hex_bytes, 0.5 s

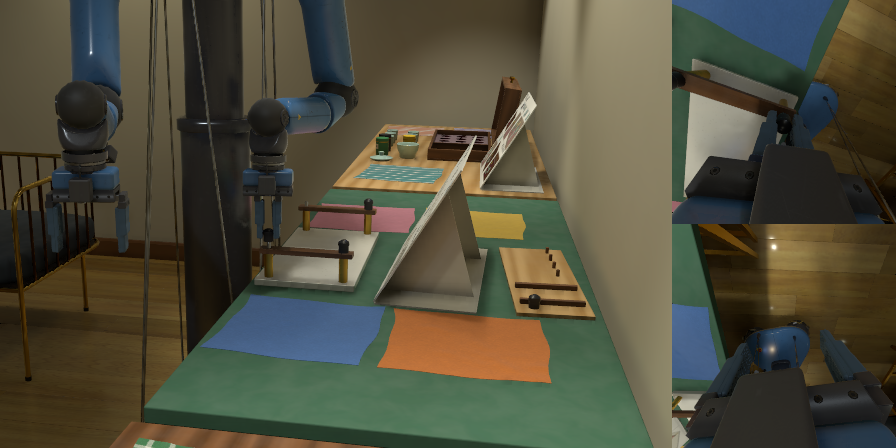R -391 375 1265, 0 100 0, -100 0 -5, 94. L -126 429 1546, 1 100 -10, -100 0 0, 21. Base. Camera 1338, 0 26 97, 100 -2 0

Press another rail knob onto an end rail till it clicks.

8008008008008008000007EF7FB864800800800FFF800800800
